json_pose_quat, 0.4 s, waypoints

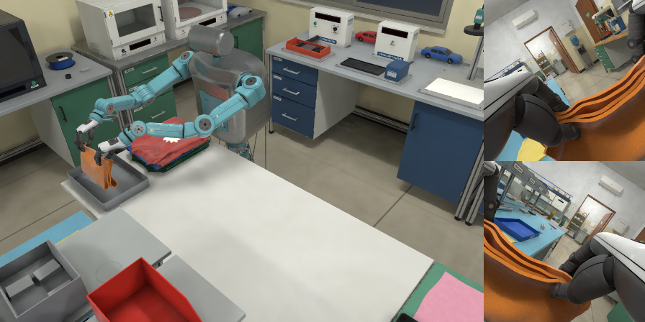R 785 -156 186, 43 26 -87, 89 7 46, 4, tips 14 35 126, 20 54 126, 4 53 125. L 784 -7 185, 43 -25 -87, -89 6 -46, 5, tips 16 -31 126, 21 -50 125, 9 -52 126. Base. Camera 1285 1437 1204, -54 -59 -60, -71 70 -4
{"right": {"position": [0.785, -0.156, 0.186], "rotation": [0.080, 0.637, 0.726, 0.246], "gripper": 0.004, "thumb": [0.014, 0.035, 0.126], "index": [0.020, 0.054, 0.126], "middle": [0.004, 0.053, 0.125]}, "left": {"position": [0.784, -0.007, 0.185], "rotation": [0.080, -0.642, 0.722, -0.245], "gripper": 0.005, "thumb": [0.016, -0.031, 0.126], "index": [0.021, -0.050, 0.125], "middle": [0.009, -0.052, 0.126]}, "base": [0.000, 0.000, 0.000]}

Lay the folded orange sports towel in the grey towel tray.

{"right": {"position": [0.805, -0.156, 0.148], "rotation": [0.092, 0.632, 0.725, 0.258], "gripper": 0.000, "thumb": [0.020, 0.073, 0.107], "index": [0.019, 0.031, 0.114], "middle": [0.005, 0.041, 0.119]}, "left": {"position": [0.802, -0.006, 0.148], "rotation": [0.092, -0.639, 0.719, -0.256], "gripper": 0.000, "thumb": [0.019, -0.070, 0.108], "index": [0.018, -0.028, 0.114], "middle": [0.005, -0.038, 0.119]}}
